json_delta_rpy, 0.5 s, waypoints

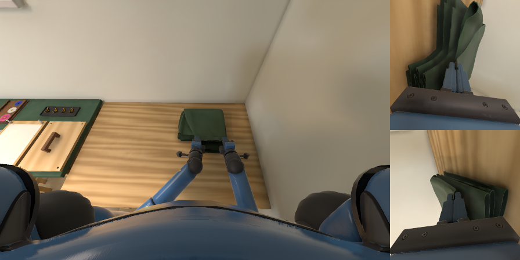R 489 -176 892, 88 3 -47, -47 -1 -88, 5. L 493 -13 893, 88 -7 -47, 47 -4 88, 5. Base. Head 0 57. Camera 100 0 1607, 54 0 -84, 0 -100 0

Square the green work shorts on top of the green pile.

{"right": {"position": {"x": -14.6, "y": 0.2, "z": -6.7}, "rotation": {"roll": 0.0, "pitch": -0.1, "yaw": 0.0}, "grip": 0.03}, "left": {"position": {"x": -14.9, "y": 0.5, "z": -6.6}, "rotation": {"roll": 0.0, "pitch": -0.1, "yaw": 0.0}, "grip": 0.03}, "base": {"forward": 0.0, "left": -0.2, "turn_left": 0.0}}
